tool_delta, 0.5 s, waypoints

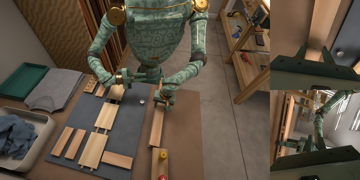R 31 579 521, 100 0 8, -4 -87 50, 18. L 128 717 407, -9 100 1, -97 -9 24, 50. Base. Camera 1569, -3 80 60, 100 3 0

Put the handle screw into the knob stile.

R500500500 L500505501510499500490 B500500500
